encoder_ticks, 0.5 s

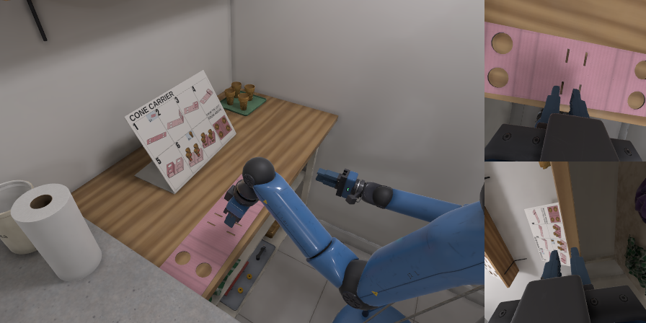R joints 4 -21 93 -40 23 128, 497 -189 862, 98 18 0, 0 0 -100, 20. L joints -2 14 108 -4 -102 10, 567 217 930, 34 6 -94, 18 -98 0, 20. Torso joints 682. Base. Camera 193 610 1591, 50 -58 -64, -76 -65 0
2093,1812,3108,1588,2304,3507,20,2028,2207,3277,2000,883,2166,20,682,0,0,2048

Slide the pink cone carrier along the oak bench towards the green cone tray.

2201,1841,3085,1404,2377,3676,20,2040,2210,3196,1997,1011,2161,20,682,0,0,2048
